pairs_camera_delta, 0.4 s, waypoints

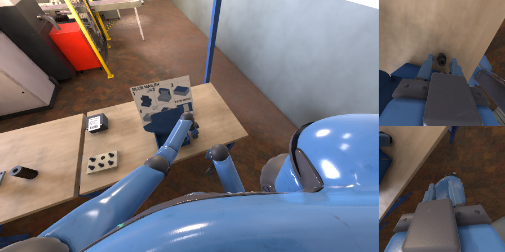R 140 188 747, 7 34 94, 96 24 -16, 34. L 36 58 916, 21 45 87, 47 73 -49, 44. Base. Head -17 56. Camera 839, 0 -56 -83

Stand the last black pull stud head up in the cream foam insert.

R: position x=+0 y=+0 z=+0 rotation rx=-0.1 ry=-0.1 rz=+0.0 | L: position x=+0 y=+0 z=+1 rotation rx=+0.1 ry=+0.0 rz=+0.0 grip=-40 | base forward=+0 left=+0 turn_left=+0.0 | head pan=+0.1 tilt=+0.0
